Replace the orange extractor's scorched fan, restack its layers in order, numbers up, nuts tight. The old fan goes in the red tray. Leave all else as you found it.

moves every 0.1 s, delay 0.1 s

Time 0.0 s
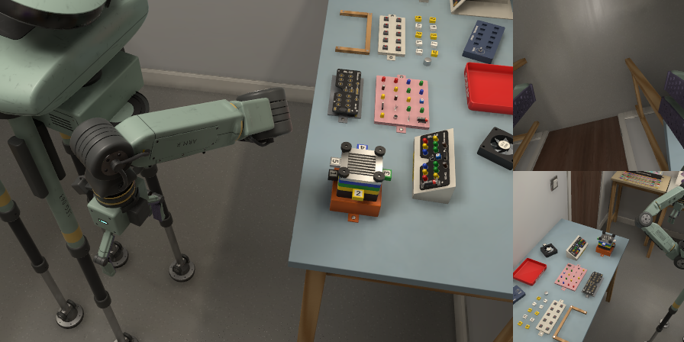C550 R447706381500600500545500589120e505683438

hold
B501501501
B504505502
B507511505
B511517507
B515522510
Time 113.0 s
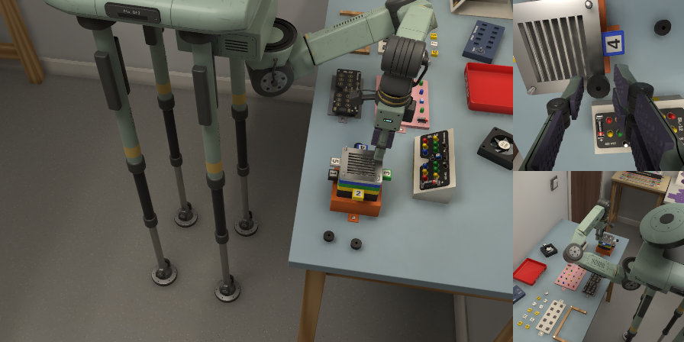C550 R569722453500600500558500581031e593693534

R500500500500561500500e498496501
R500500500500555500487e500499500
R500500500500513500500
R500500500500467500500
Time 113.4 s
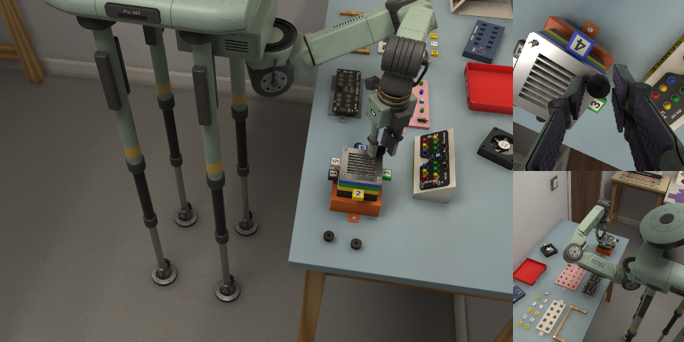C550 R569722453500600500590500543023e592692534

R500500500500444500500e483469514
R500500500500439500500e485475511
R500500501500438500493e493489504
R499500501500438500504e499498500
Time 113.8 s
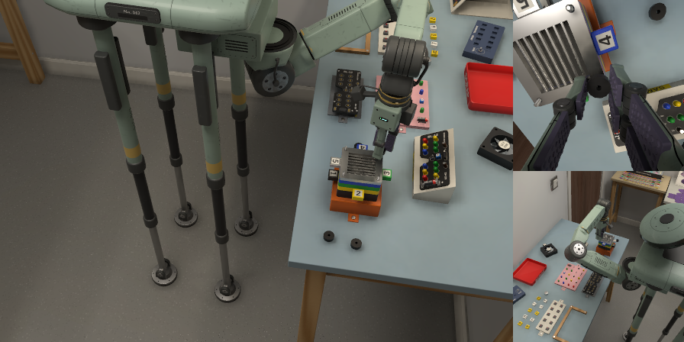C550 R569722453500600500528500596022e587683538

R499500500500437500500e499498500
R499500500500437500500e499499500
R499500500500437500500e501502499
R499500500500437500500e503504499
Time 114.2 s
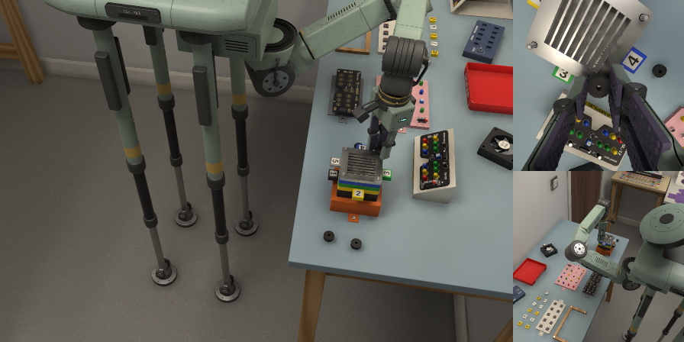C550 R569722453500600500443500582022e587683538

R499500500500437500500e499498501
R499500500500437500500e498497501
R499500500499438500500e500501500
R499500500499438500500e503504499
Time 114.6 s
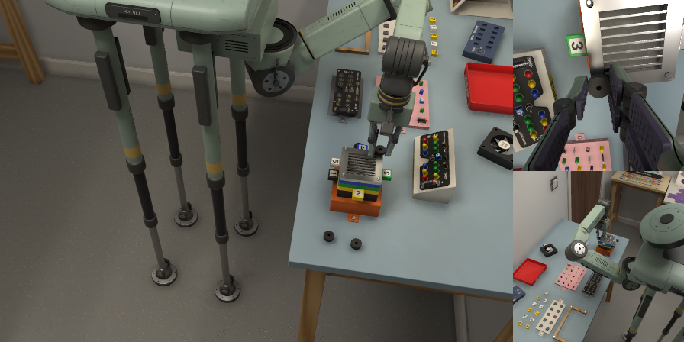C550 R569722453500600500400500506022e587682538

R499500500500438500500e501501500
R499500499500439500500e499498500
R500500499500439500500e500500500
R500500499499438500500e500501500
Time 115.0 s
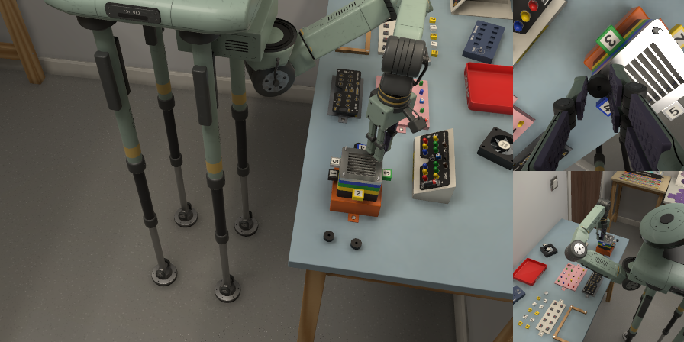C550 R569722453500600500433500426022e587682538

R500500499499438500500e500500500
R500500499500438500500e501501500
R500500500500438500500e501502499
R500500500500437500500e498497502
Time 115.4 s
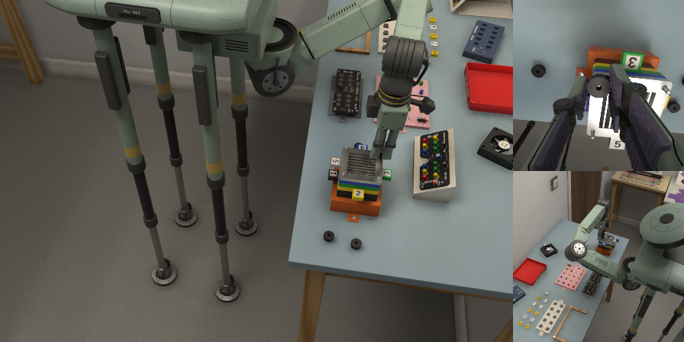C550 R569722453500600500516500401022e587683538

R500500500500437500500e497495502
R500500500500441499500e494490504
R500500500500464499500
hold
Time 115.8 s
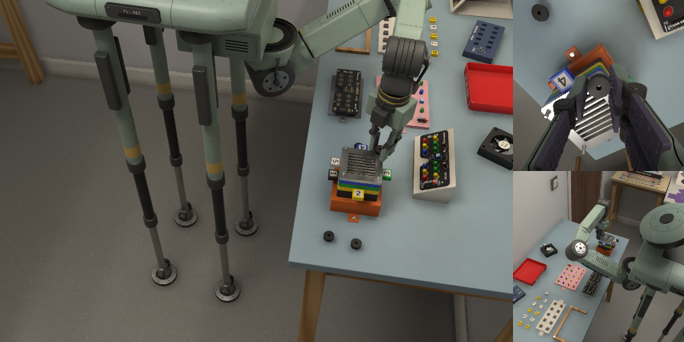C550 R569722453500600500580500440022e585679540

R500500500500498500500
hold
R500500500500504500510
R500500500500525500509
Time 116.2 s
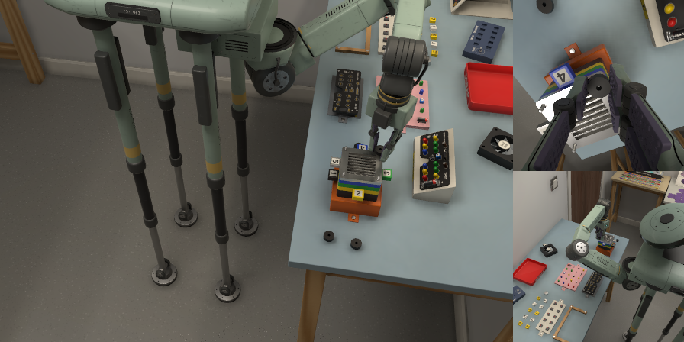C550 R569722453500600500580500440022e585679540

R500500500500548500500e516526490
R500500500500559500500
R500500500500560500500
R500500500500563500500e510520490
